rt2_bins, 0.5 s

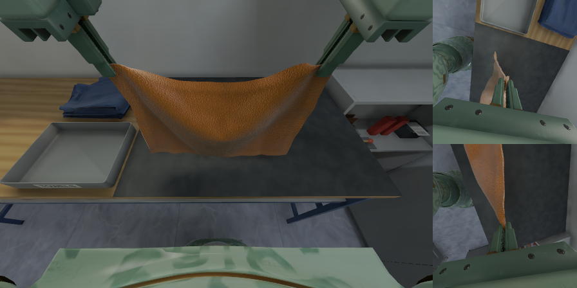R 409 -185 346, 20 1 -98, 98 0 20, 4. L 409 185 346, 20 -1 -98, 98 0 20, 6. Base. Head 0 55. Camera 158 0 473, 57 0 -82, 0 -100 0

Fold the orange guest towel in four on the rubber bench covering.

0 97 120 116 128 147 128 250 98 136 116 128 146 128 238 128 128 128 128 128
